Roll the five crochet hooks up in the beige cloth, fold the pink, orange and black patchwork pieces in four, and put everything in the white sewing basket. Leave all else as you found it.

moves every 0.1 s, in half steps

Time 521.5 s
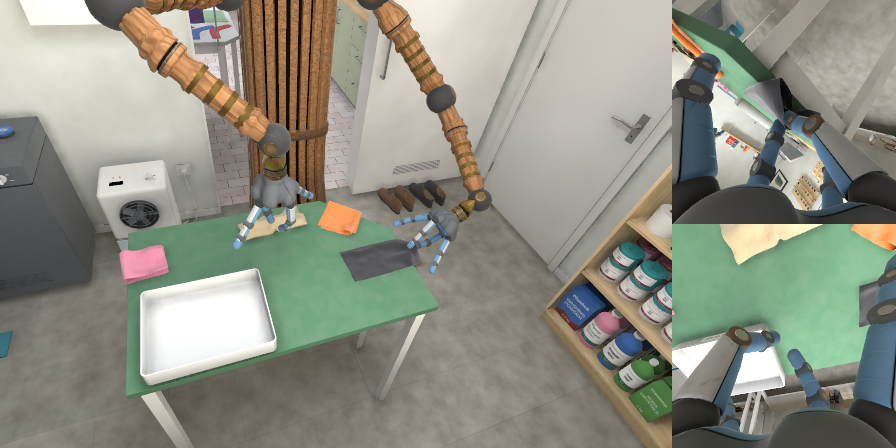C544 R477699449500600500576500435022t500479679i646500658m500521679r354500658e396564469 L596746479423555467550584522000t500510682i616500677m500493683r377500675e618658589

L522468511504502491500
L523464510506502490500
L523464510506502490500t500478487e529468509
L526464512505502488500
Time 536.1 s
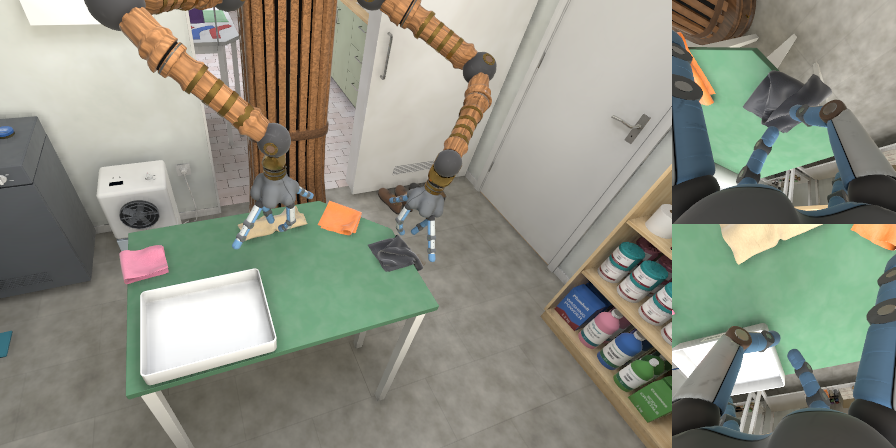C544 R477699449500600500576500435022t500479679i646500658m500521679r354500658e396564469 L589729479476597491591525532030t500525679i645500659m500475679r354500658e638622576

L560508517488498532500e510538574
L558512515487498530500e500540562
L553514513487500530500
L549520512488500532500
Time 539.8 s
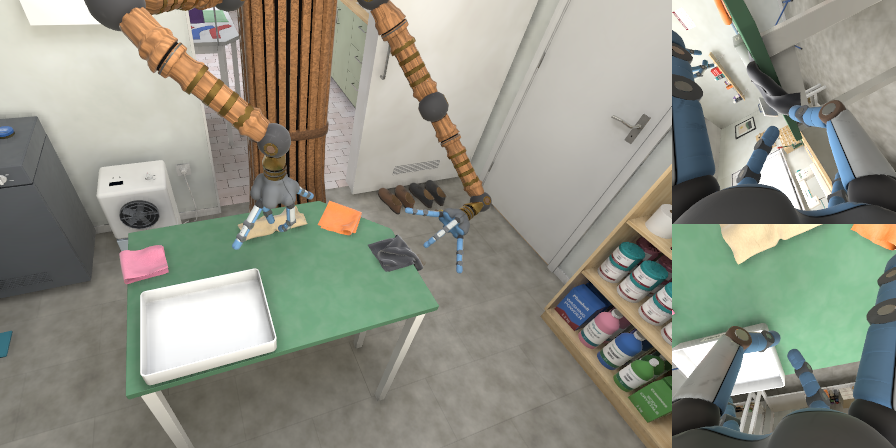C544 R477699449500600500576500435022t500479679i646500658m500521679r354500658e396564469 L614751488423525441497590543028t500524679i645500659m500476679r354500658e609663581

L490506515506478523500
L489506513506478521500e487522535
L489506511508478521500e485524545
L489508511508478521500e479528545
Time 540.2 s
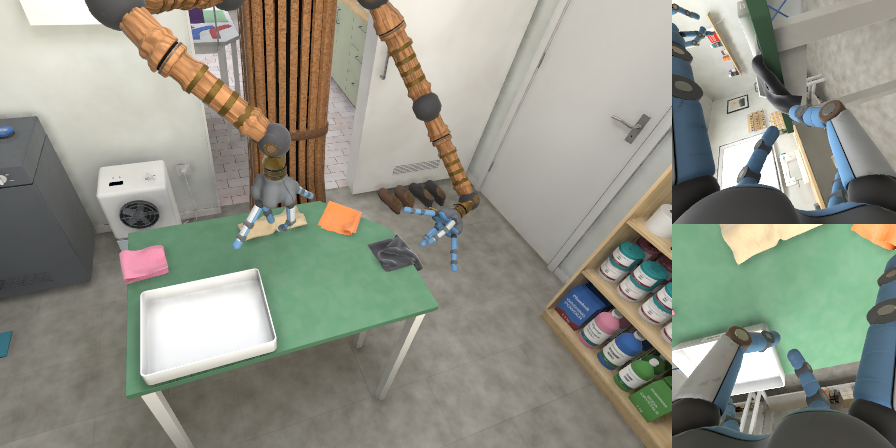C544 R477699449500600500576500435022t500479679i646500658m500521679r354500658e396564469 L613753490432516429472584546028t500524679i645500659m500476679r354500658e606669591

L489508513506478523500e474530542
L489508511506478523500e472526541
L486508510508478521500e468528542
L486508508508478521500e463528541
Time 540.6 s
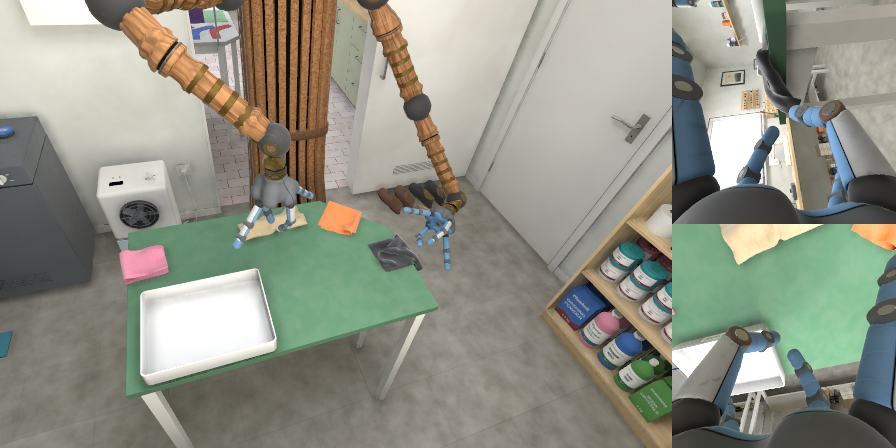C544 R477699449500600500576500435022t500479679i646500658m500521679r354500658e396564469 L611756492442509419450575544028t500524679i645500659m500476679r354500658e599675602

L483508507506478523500e459528538
L482508503506478523500e455526533
L482508501508478521500e451526534
L482508501508478521500e447524533
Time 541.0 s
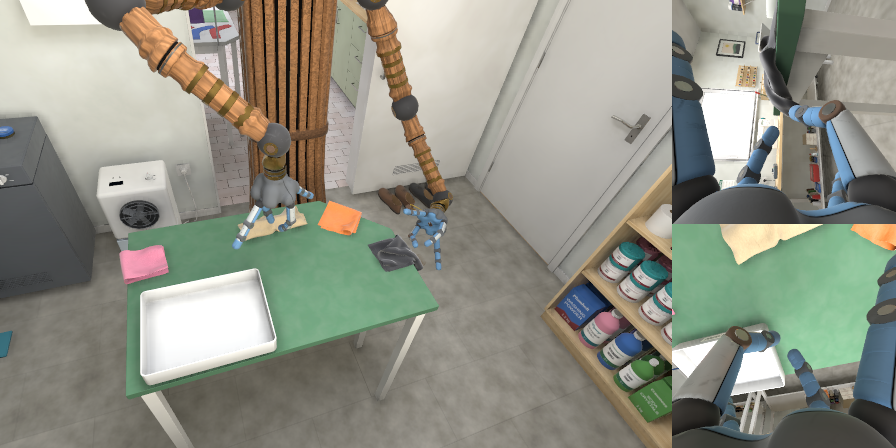C544 R477699449500600500576500435022t500479679i646500658m500521679r354500658e396564469 L608758492455506411432562538028t500524679i645500659m500476679r354500658e589682611

L480508501506478521500e444524530
L480508501506478521500e441524526
L480508501508478521500e438522523
L482508501508478521500
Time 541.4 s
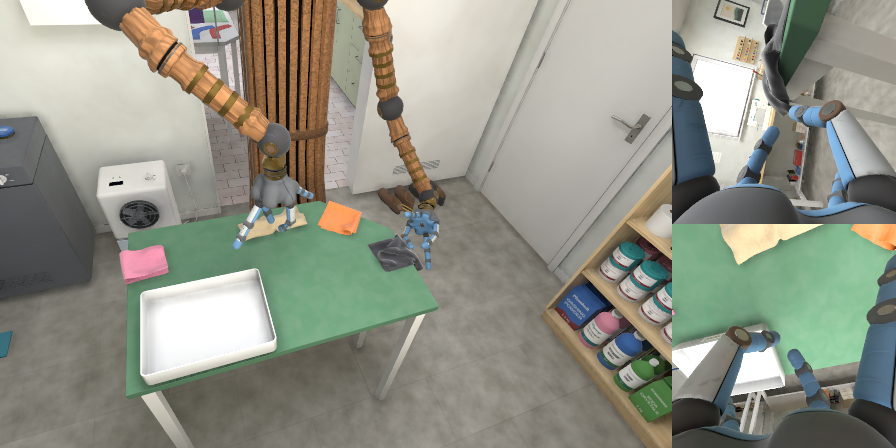C544 R477699449500600500576500435022t500479679i646500658m500521679r354500658e396564469 L605760491470504405417548528028t500524679i645500659m500476679r354500658e576687618

L484506500505482519500
L485504498505484517500e465510516
L489500499503488512500e500500525
L492500502502492508500e528492526
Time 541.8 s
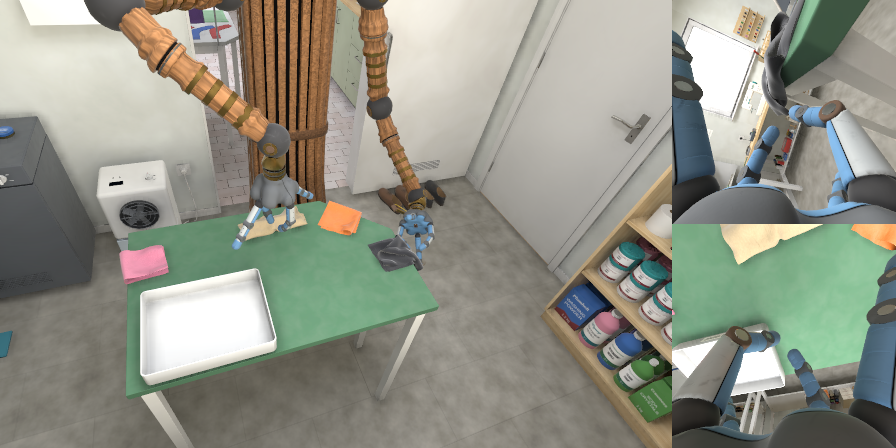C544 R476699449500600500576500435022t500479679i646500658m500521679r354500658e396564469 L602761490481505402409537520028t500524679i645500659m500476679r354500658e568689622

L495502505e527490516
L497500505501498502500e514496505
Le504498499
hold
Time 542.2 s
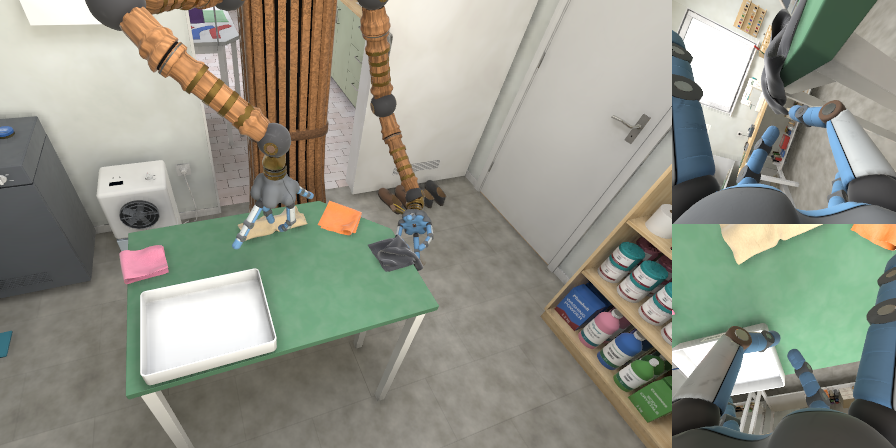C544 R477699449500600500576500435022t500479679i646500658m500521679r354500658e396564469 L602762490484505401407534517028t500524679i645500659m500476679r354500658e571688625

hold
L500498500
L499498496
L497500490
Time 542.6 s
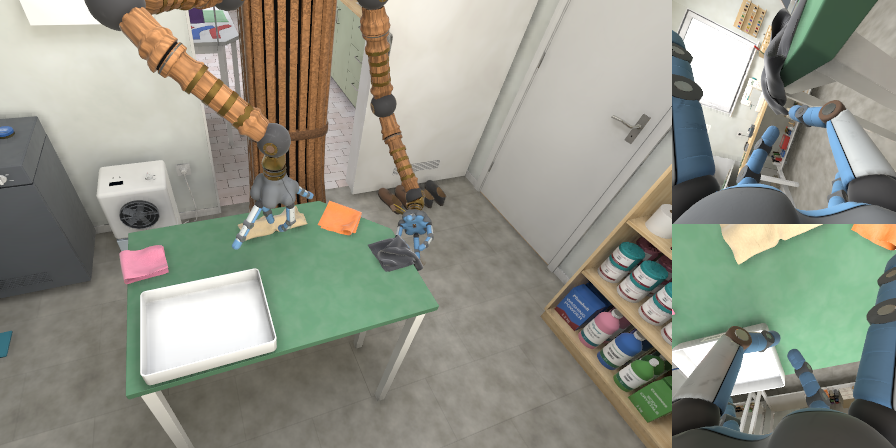C544 R476699449500600500576500435022t500479679i646500658m500521679r354500658e396564469 L602762490484505401408534517028t500524679i645500659m500476679r354500658e571688624

L498500486
L495500483
L497500480
L499498480
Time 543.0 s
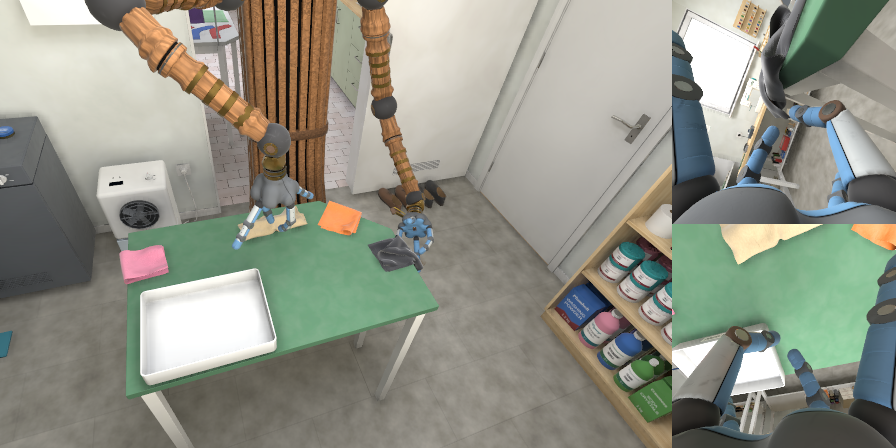C544 R477699449500600500576500435022t500479679i646500658m500521679r354500658e396564469 L601762486483505402408534517028t500524679i645500659m500476679r354500658e572688620

L497498482
L497500482e496502476
L498500484e493502475
L497498488e495502481
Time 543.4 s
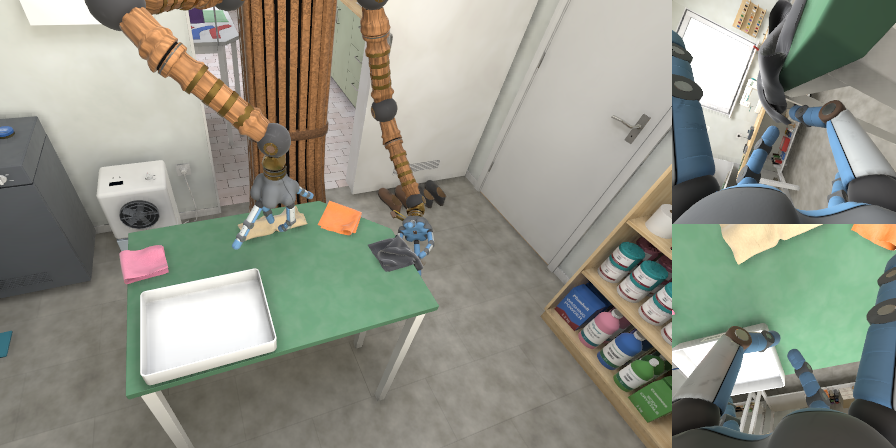C544 R477699449500600500576500435022t500479679i646500658m500521679r354500658e396564469 L601763482483505402408534517028t500524679i645500659m500476679r354500658e571688616

L498498492e496500486
Le497500490
hold
hold
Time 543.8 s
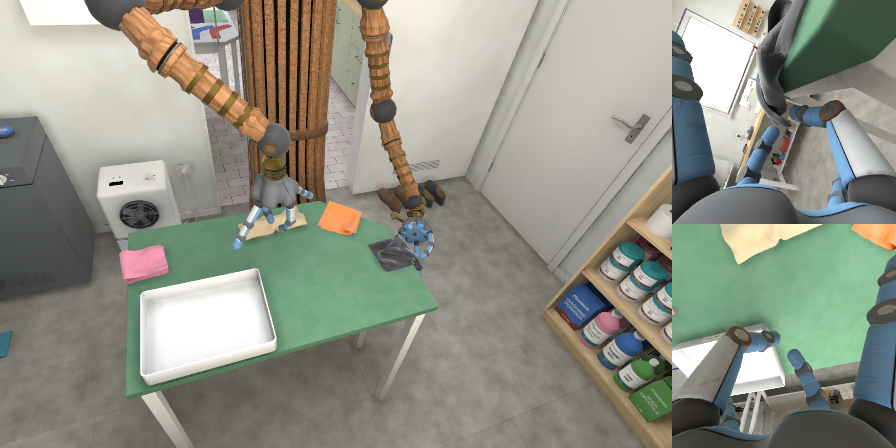C544 R476699449500600500576500435022t500479679i646500658m500521679r354500658e396564469 L601763480484505401408534517028t500524679i645500659m500476679r354500658e570689614

hold
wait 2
L501498502
hold
hold
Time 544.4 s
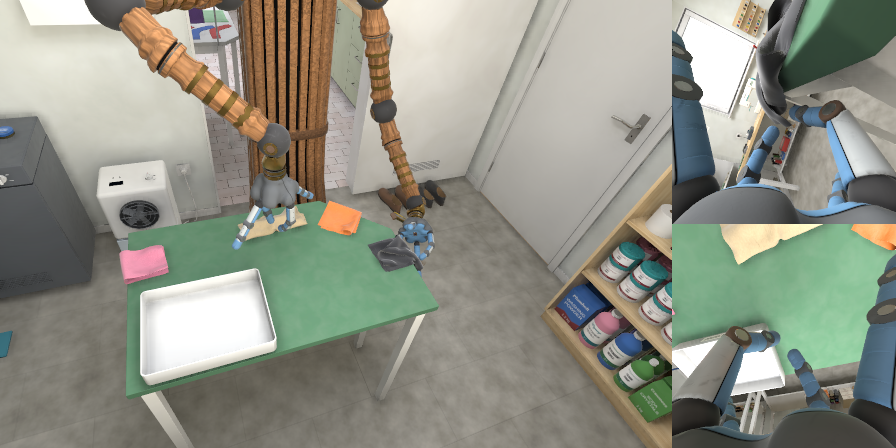C544 R476699449500600500576500435022t500479679i646500658m500521679r354500658e396564469 L601763480484505401408534517028t500524679i645500659m500476679r354500658e571689614

Lt500498500m500502500
Lt500495500m500505500
Lt500495500
Lt500494500m500505500
Lt500494500m500505500
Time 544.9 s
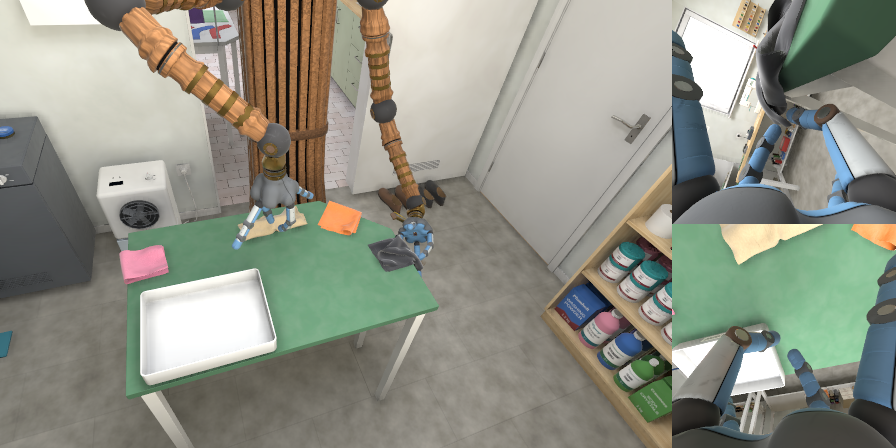C544 R476699449500600500576500435022t500479679i646500658m500521679r354500658e396564469 L601763480484505401408534517017t500518679i645500659m500481679r354500658e571689614

Lt500494500m500505500
Lt500494500m500506500
Lt500494500m500506500
Lt500494500m500506500
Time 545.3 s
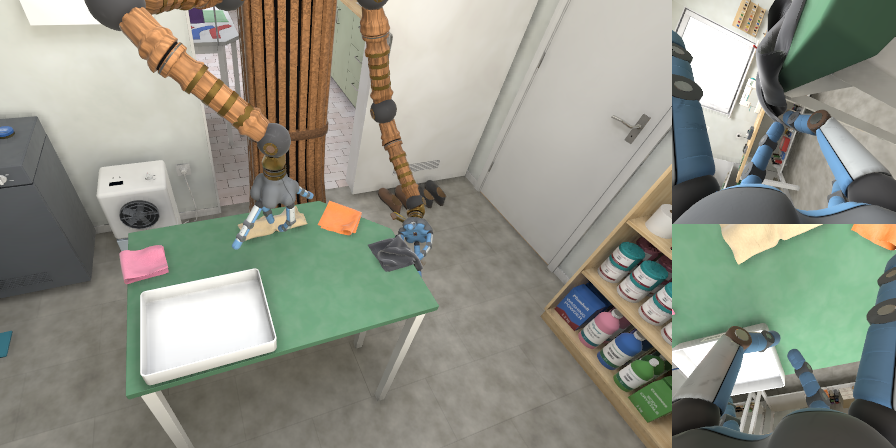C544 R476699449500600500576500435022t500479679i646500658m500521679r354500658e396564469 L601763480484505401408534517003t500510679i645500659m500487680r354500658e570689614

Lt500494499m500506499
Lt500494500m500507500
Lt500493500m500508501
Lm500509499
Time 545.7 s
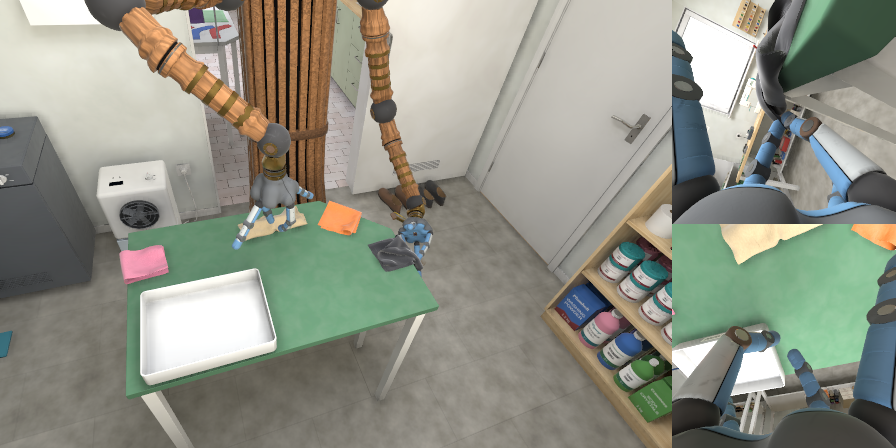C544 R476699449500600500576500435022t500479679i646500658m500521679r354500658e396564469 L601763480484505401408534517000t500507682i645500659m500489684r354500658e570689614

Lt500491495i501500499m500512494
Lt500484492i497500502m500523488r504500503
Lt500478488i493500505m500531482r508500507
Lt500478488i491500507m500533481r508500507
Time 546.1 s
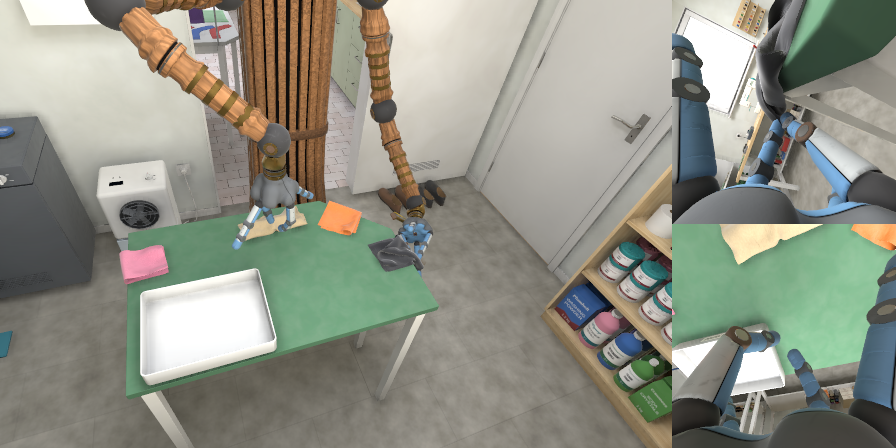C544 R476699449500600500576500435022t500479679i646500658m500521679r354500658e396564469 L601763480484505401408534517000t500506682i639500664m500489684r358500661e570689614

Li494500505r508500506
Li497500502r508500506
Li499500501r507500505
Li498500501r508500505
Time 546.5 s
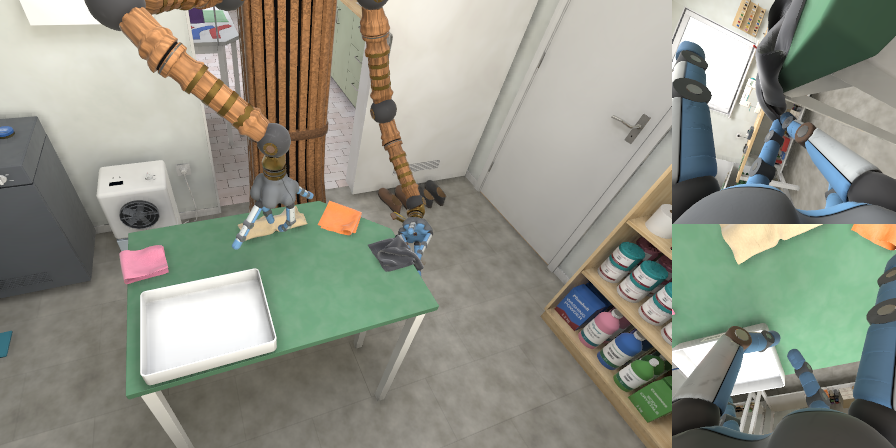C544 R476699449500600500576500435022t500479679i646500658m500521679r354500658e396564469 L601763480484505401408534517000t500506682i631500670m500490684r367500668e570689614

Li497500502r507500505
Lr506500504
Li496500502r505500503
Li498500501r500500499
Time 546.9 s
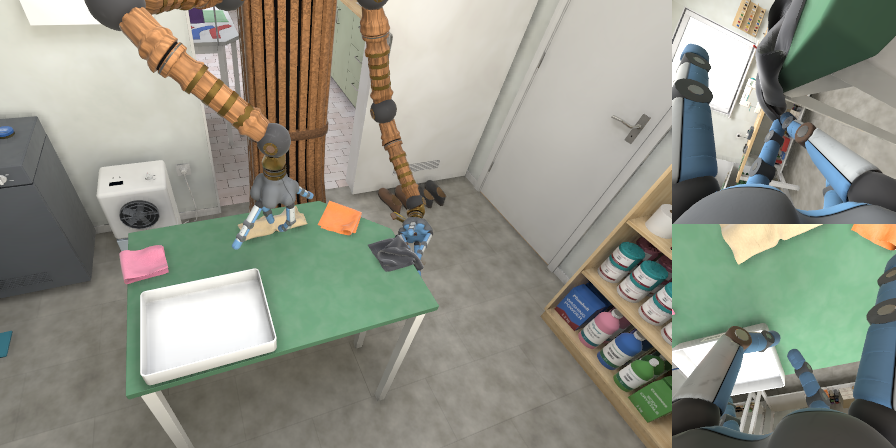C544 R476699449500600500576500435022t500479679i646500658m500521679r354500658e396564469 L601763480484505401408534517000t500506682i628500672m500490684r375500673e570689614

Rt500499500m500501500 Li498500501r499500499
Rt500497500m500503500 L499494504i496500502r501500500
L501490504502502499500r505500503e493502504
L501484504503502497500e490504511
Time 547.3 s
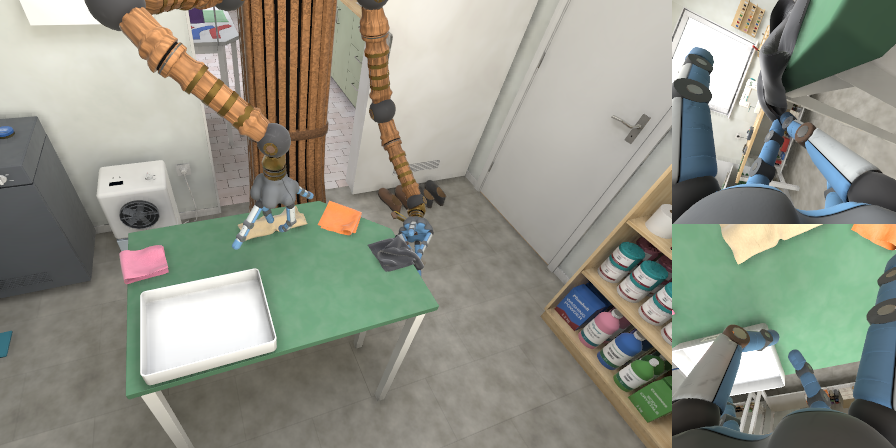C544 R477699449500600500576500435027t500476679i646500658m500523679r354500658e396564469 L601762480483506402408534518000t500506682i623500674m500490684r377500674e570689615

L501476502503502497500i497500502r505500502
L501468502505502497500i497500501r502500501
L503462503507504496500r502500500
L505458503507504496500r503500501e530490544
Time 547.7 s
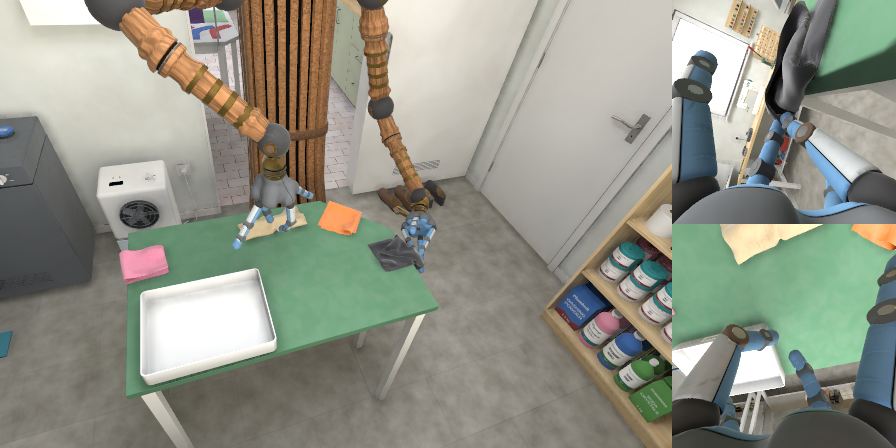C544 R476699449500600500576500435028t500476679i646500658m500524679r354500658e396564469 L602756480482511402409536521000t500506682i619500676m500490684r381500676e569689621

L503456503509504495500i497500501e552482548
L501452504511506493500i496500502r503500501e565474549
L499448502512506492500e583464546
L498448501514508490500i498500501e595454538
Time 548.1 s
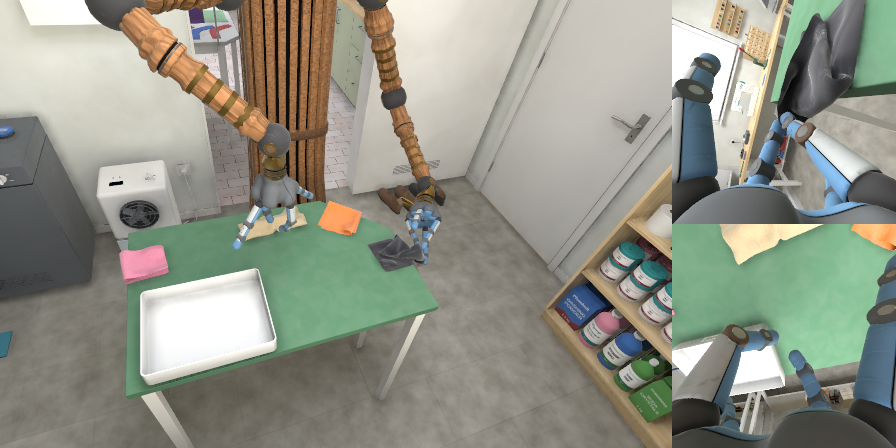C544 R477699449500600500576500435028t500476679i646500658m500524679r354500658e396564469 L602747480479520404411538527000t500506682i616500677m500490684r384500677e582683633

L496448499516508490500e600446527
L496450499516508490500e607438514
L496454499516508491500e612430501
L496458499514508492500e612420486
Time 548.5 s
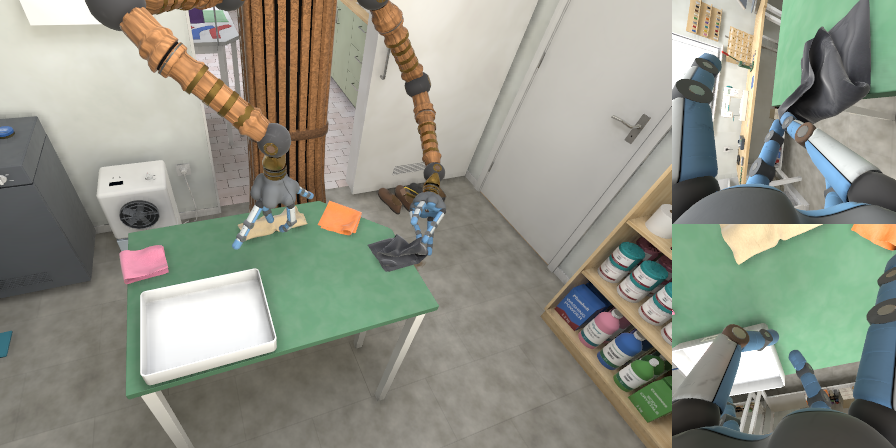C544 R477699449500600500576500435028t500476679i646500658m500524679r354500658e396564469 L601736479476535410417540538000t500506682i615500677m500490684r385500677e606669638

L495460497512508492500
L495462497512506492500
L494466500512506492500
R499498502499502498500 L494466500511506493500
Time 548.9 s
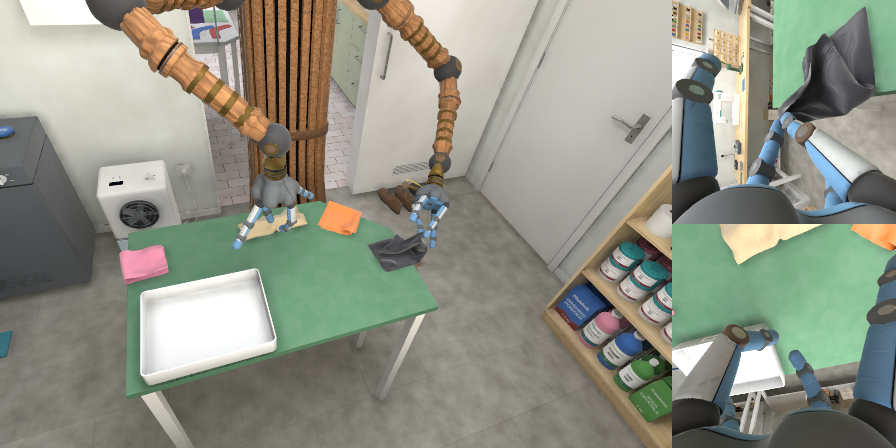C544 R477699449500600500576500435028t500476679i646500658m500524679r354500658e396564469 L600729479474545415421541546000t500506682i615500677m500490684r385500677e630648630

L493464498511506493500
R497498503501502496500 L493462498512506492500e578372406
R496498501500502492500 L491462496512506492500e566366397
R496498501500502492500 L489462497512506492500e545376399
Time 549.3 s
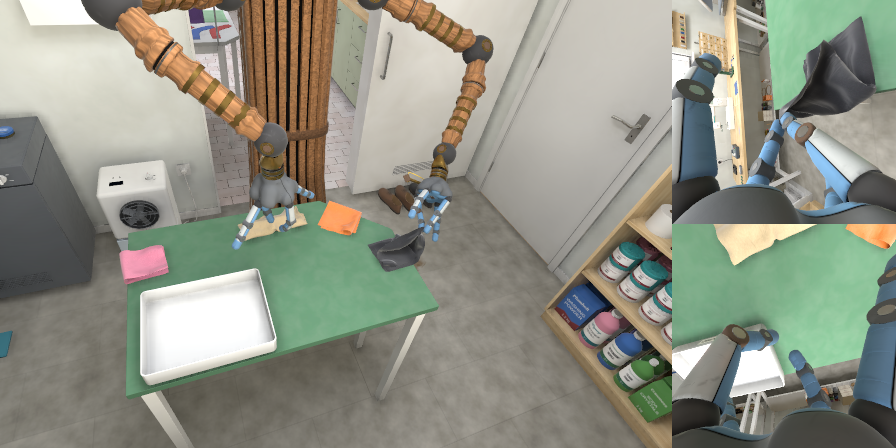C544 R477699449503600500575498434028t500476679i646500658m500524679r354500658e393565469 L599723478473553419424541551000t500506682i615500677m500490684r385500677e646621613

R499498502499502490500 L487462497514508492500e529380399
R499498504498504486500 L484456496516508490500e516372392
R499496504499506482500 L482450495516508490500e502366385
R497496505500506485500 L485460498512506492500e492398409
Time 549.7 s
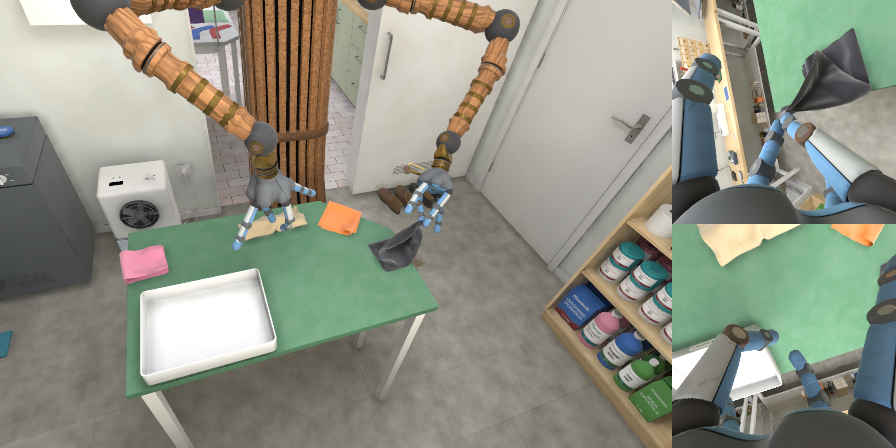C544 R477698450514599500572489431028t500476679i646500658m500524679r354500658e386566472 L596713477473564428431539560000t500506682i615500677m500490684r385500677e650593591

L491480498e491454453
Le495494483
Le499508496
L503498503500500500500e499506498
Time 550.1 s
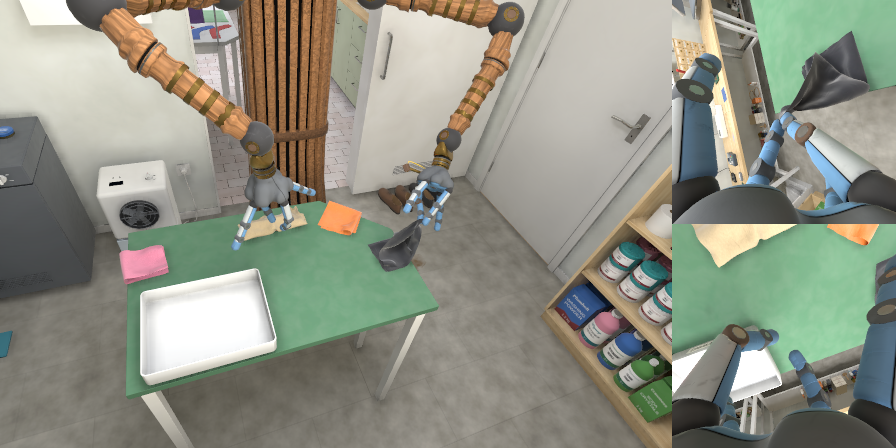C544 R477698450516599500571488431028t500476679i646500658m500524679r354500658e384567472 L596712477473565429431539561000t500506682i615500677m500490684r385500677e650586586

Le500504500
hold
hold
hold
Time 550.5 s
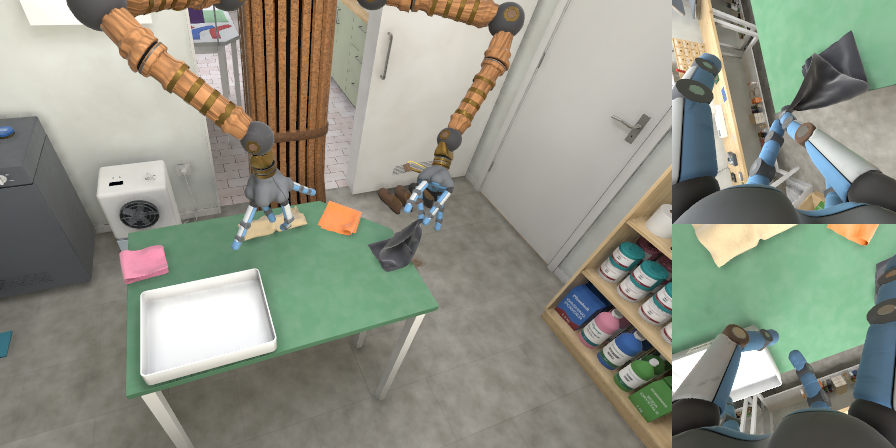C544 R477698450516599500571488431028t500476679i646500658m500524679r354500658e384567473 L596712477473565429431539561000t500506682i615500677m500490684r385500677e650586586

hold
R501500502 L498500501
hold
hold
hold
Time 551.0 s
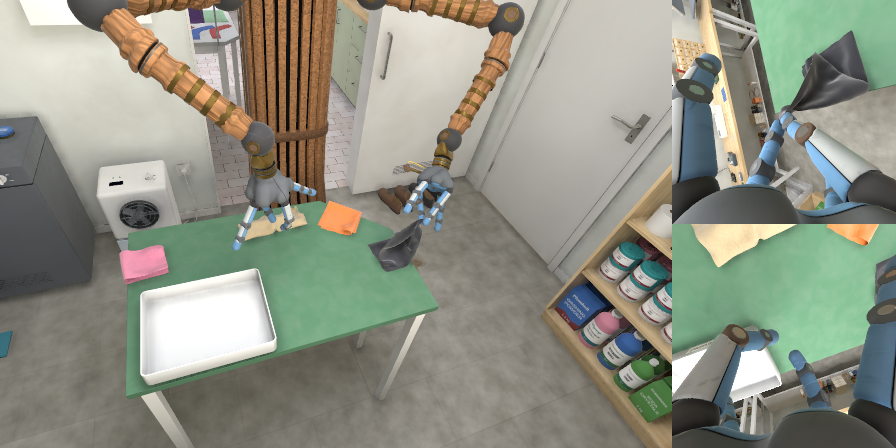C544 R478698450516599500571488431028t500476679i646500658m500524679r354500658e385567472 L596712477473565429431539561000t500506682i615500677m500490684r385500677e650587586

R499498502499500496500 L496492501502500501500
R499498504498502494500 L494486500505502503500
R499498504497502490500 L491474498509506504500
R499498504498504486500 L489466497514510507500
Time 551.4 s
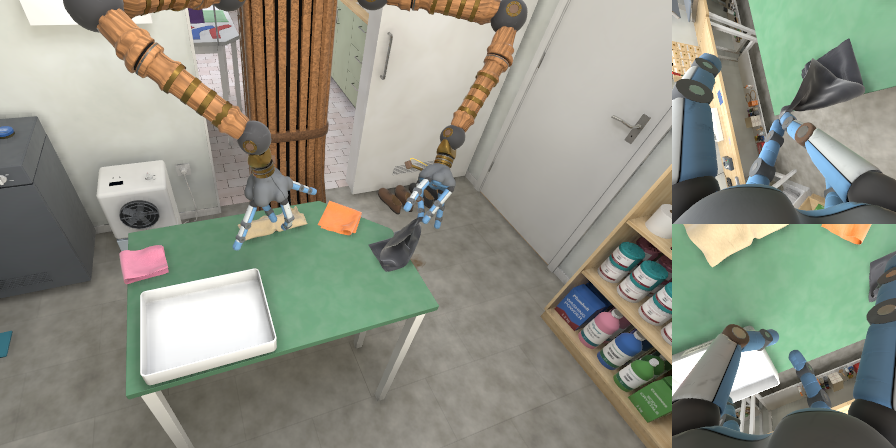C544 R478698450521598498570484430028t500476679i646500658m500524679r354500658e382568474 L595708477470568434432533565000t500506682i615500677m500490684r385500677e649582584

R499496504497506482500 L484454494519512509500
R499496504498506478500e458520520 L479444493523512510500
R500496506497508474500 L479438491525512508500e480432458
R499498504498510471500 L477438490526514505500e479440460
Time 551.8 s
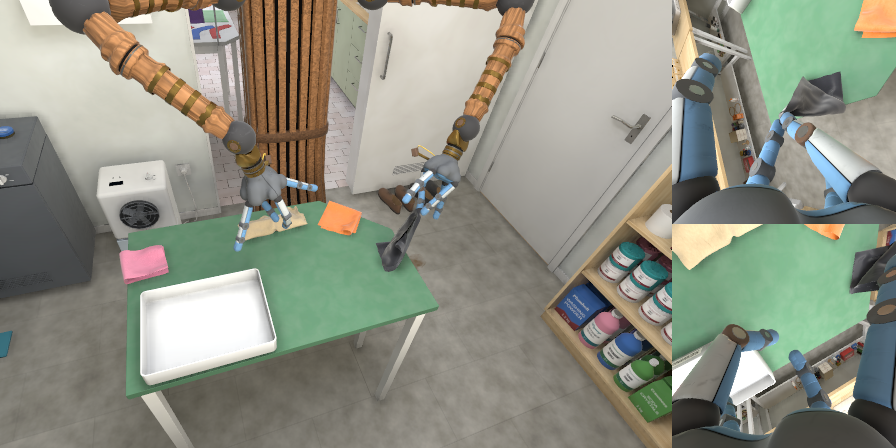C544 R479697451535594496563473427028t500476679i646500658m500524679r354500658e372571478 L591698476461575447436519574000t500506682i615500677m500490684r385500677e647568578

R500498506500510471500 L475438492527512501500e477444463
R500496506500510469500 L473434493528510497500e476448463
R502498506502510468500 L472434495525508493500e474450466
R502498506504508468500 L472436495523506492500e472452464
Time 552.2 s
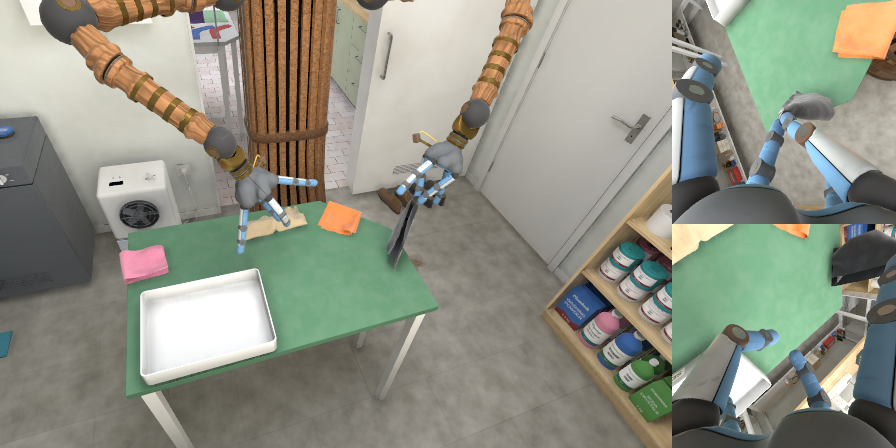C544 R480697451554584493550461423028t500476679i646500658m500524679r354500658e359581487 L586685475459585466441504581000t500506682i615500677m500490684r385500677e642554571

R503498505504508470500 L470434496520506488500e470452467
R503500505506508469500 L470434496517504487500e469454469
R506500507506508469500 L468436498517502485500e469458471
R506498507506508469500 L468434498516502483500e472466474
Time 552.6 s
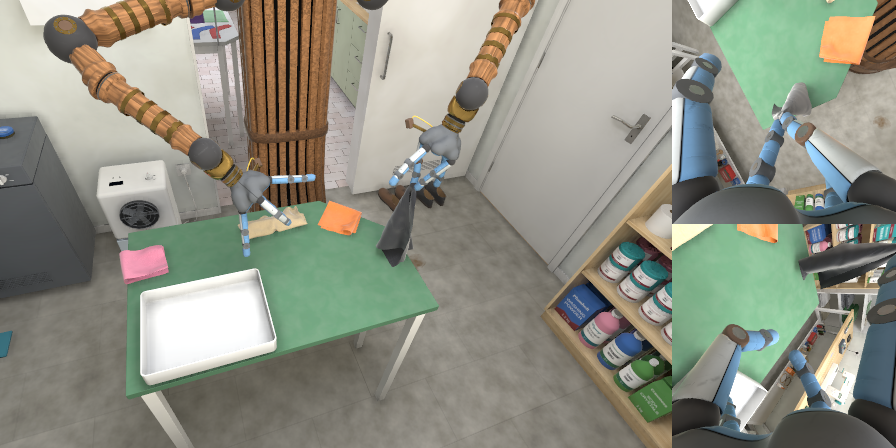C544 R482696452573568493534455418028t500476679i646500658m500524679r354500658e348598498 L579670474469593481444498583000t500506682i615500677m500491684r385500677e635542565

R506500507508506469500 L468434498514502482500e477478477
R506500507508506467500 L471436500514502484500e480484479
R508498506506506469500 L471436500514502484500e481492476
R508498506507506471500 L469438500512502484500e484502473
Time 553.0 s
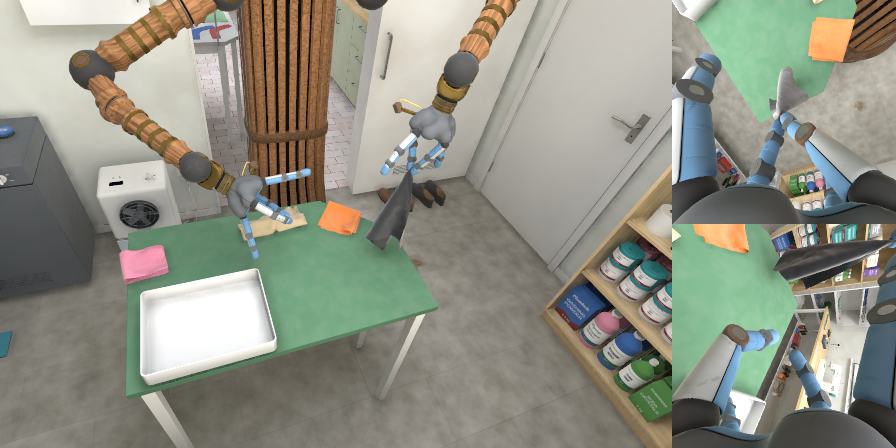C544 R483696453587549493519454414028t500476679i646500658m500524679r354500658e343626517 L572655474481598491444497583000t500506682i615500677m500491684r385500677e630536562

R510500506509504473500 L469446500512502484500e488512472
R509500504510502475500 L468452503511504487500e492520471
R509502504513496478500 L464462504508506490500e495526472
R507500502514492484500 L463470508504506493500e493524473
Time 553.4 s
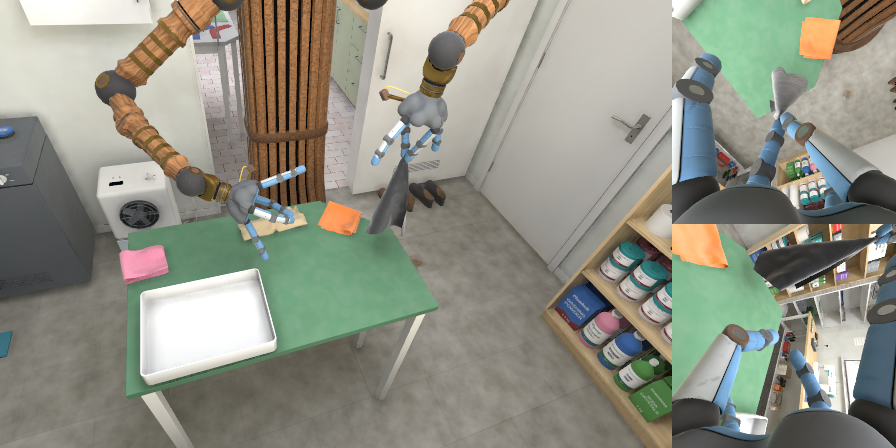C544 R485696453594533497512459410028t500476679i646500658m500524679r354500658e349645529 L565646474491600498447497585000t500506682i615500677m500491683r385500677e628538557

R507502502515488488500 L458480511503506495500e495528474
R509500502516486490500 L456486512501506498500e498532476
R508500500518484491500 L454488514501508498500e498534476
R508500500518482491500 L454488514501508498500e491524475
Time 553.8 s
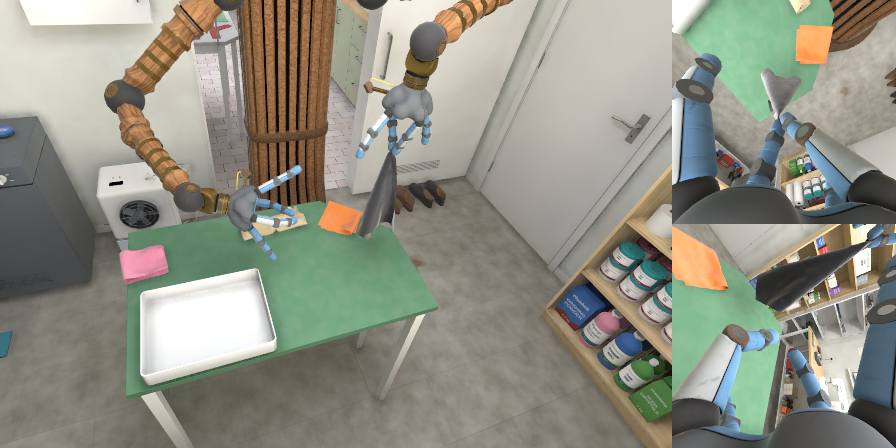C544 R487696453596525512519470407028t500476679i646500658m500524679r354500658e355650526 L555643476493600499451497587000t500506682i615500677m500491683r385500677e627544553

R506500500516482491500 L454488513499508498500e489524474
R507500502516484490500 L456490514499508498500e491530473
R509500502518484489500 L456488514501508498500e486520473
R509500502518484491500 L456488514501508498500
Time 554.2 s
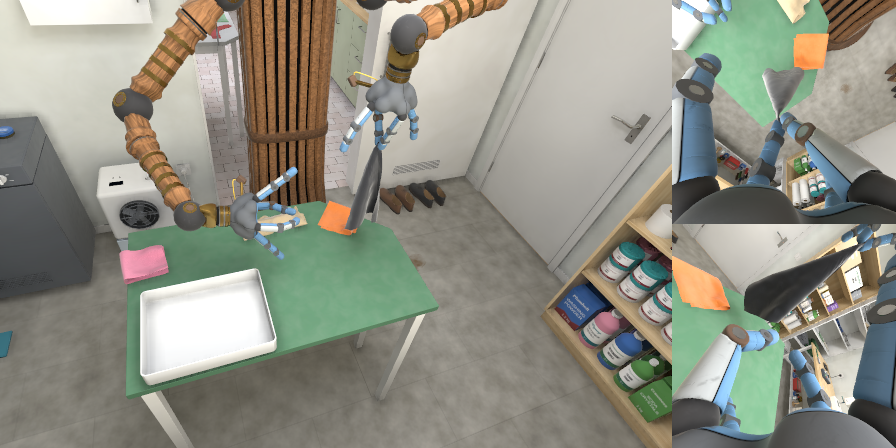C544 R488696454595515527529481406028t500476679i646500658m500524679r354500658e363652518 L545640478495600500456498590000t500506682i615500677m500491683r385500677e625547548

R508502500516484491500 L456488514499508498500
R508502500516484491500e557514464 L454488514499506498500
R509500502518484491500e564522470 L456488514499506496500
R509500502518484491500e567524472 L456488514499508498500
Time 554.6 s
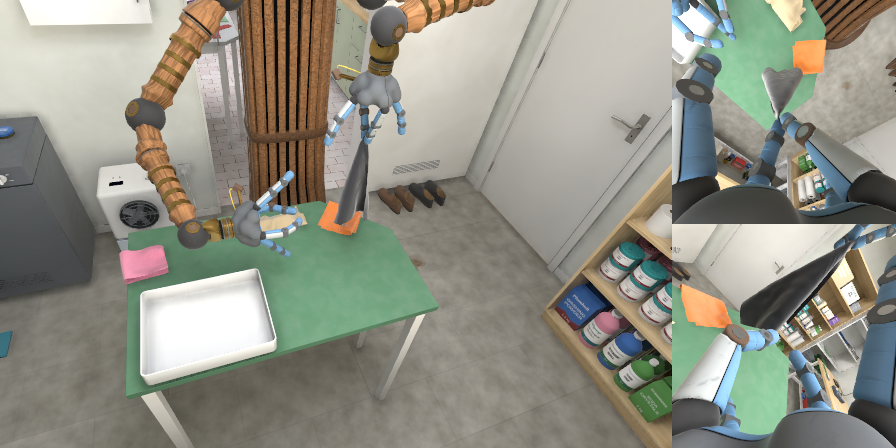C544 R489696453592504540540491409028t500476679i646500658m500524679r354500658e374655511 L535638480498600500461499592000t500506682i615500677m500491683r385500677e619545542

R509502502516484491500e569522471 L458488513501508498500
R511502503514484492500e569518473 L460488513501508498500e476514471
R509502504512486492500e564512475 L466490511499506498500e484526473
R507502502511490495500e551506476 L474494511500504500500e490528478
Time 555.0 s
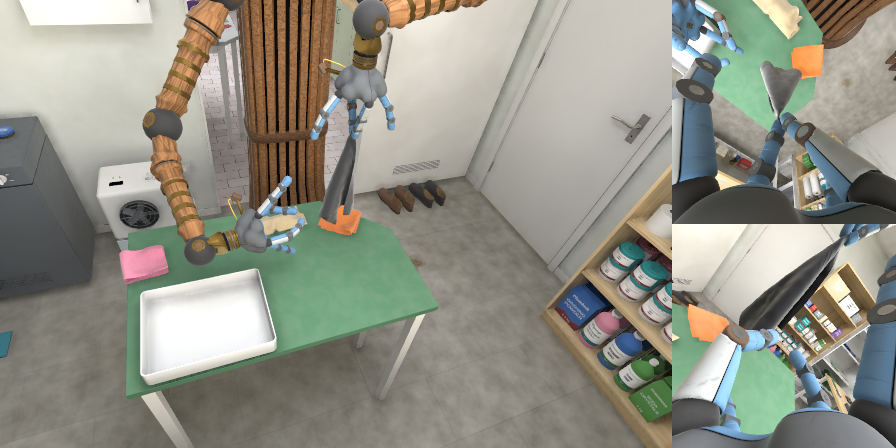C544 R490696454587494549549498413028t500476679i646500658m500524679r354500658e387659507 L527636482500600500465500594000t500506682i615500677m500491683r385500677e615546537

R505498503507492496500 L482494509500504500500e490518484
R503498505505496497500 L488494508
R501498504502498499500
R501498504
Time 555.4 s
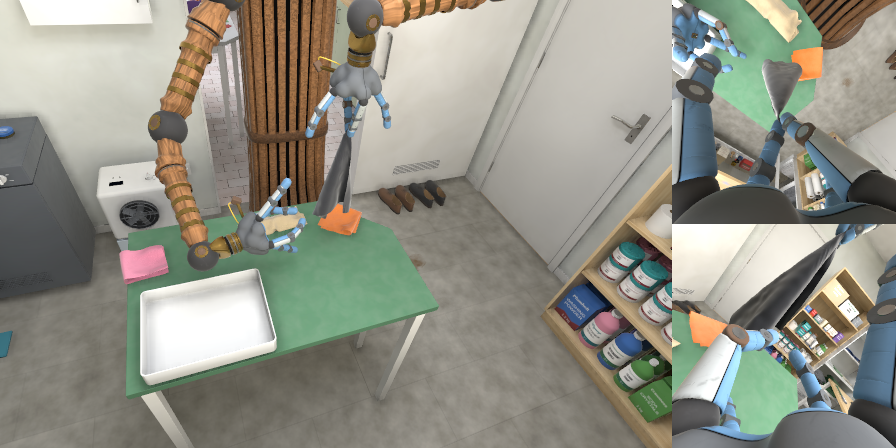C544 R491696454585491552552500415028t500476679i646500658m500524679r354500658e391660505 L525635483500600500467500594000t500506682i615500677m500491683r385500677e613548535

hold
hold
hold
hold
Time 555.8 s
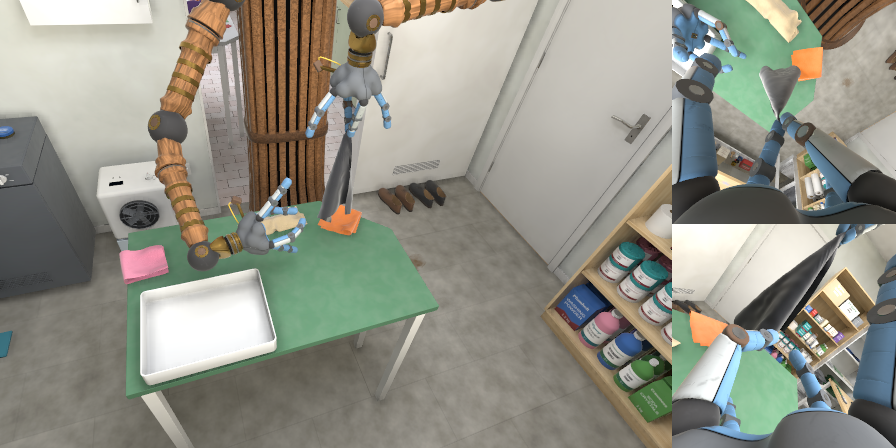C544 R491697454585491552552500415028t500476679i646500658m500524679r354500658e391659505 L525636483500600501467499594000t500506682i615500677m500491683r385500677e613548535

R503496505 L503500505
R505496505
hold
L503498503
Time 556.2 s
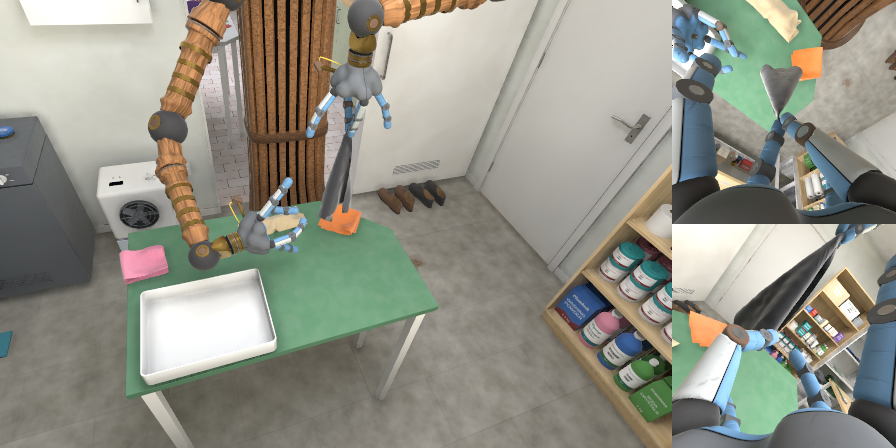C544 R491696454585491552552500415028t500476679i646500658m500524679r354500658e391660505 L525636483500600500467499594000t500506682i615500677m500491683r385500677e614548536

hold
hold
hold
hold
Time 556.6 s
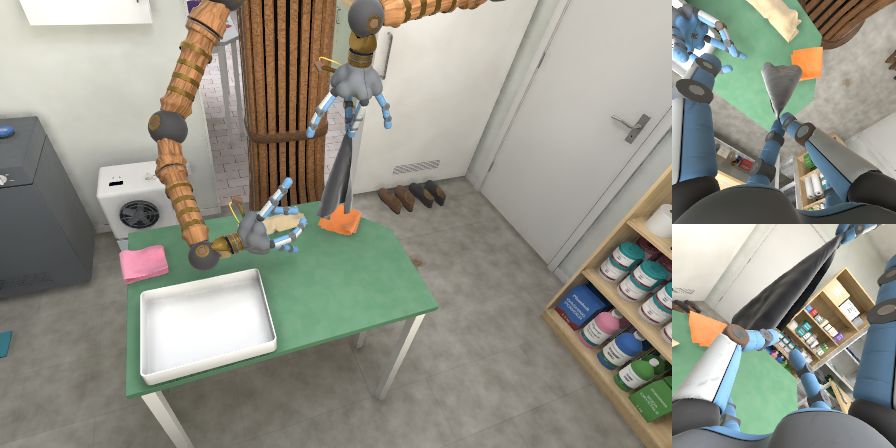C544 R491696454585491552552500415028t500476679i646500658m500524679r354500658e391660505 L525636483500600501467499594000t500506682i615500677m500491683r385500677e614548536

hold
hold
hold
hold
